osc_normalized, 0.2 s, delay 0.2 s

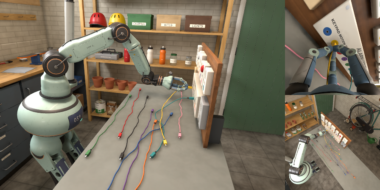R 651 334 91, 99 -1 -15, 7 -86 50, 0, tips 0 -6 146, 7 5 146, -7 5 146. Base. Camera 621 -855 477, -19 91 -36, 98 22 3

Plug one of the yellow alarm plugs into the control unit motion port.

[-0.019, 0.002, -0.001, 0.000, 0.000, 0.000, 0.68, 0.000, -0.066, 0.042, 0.068, 0.038, 0.064, -0.062, 0.038, 0.059, 0.000, 0.000, 0.000]
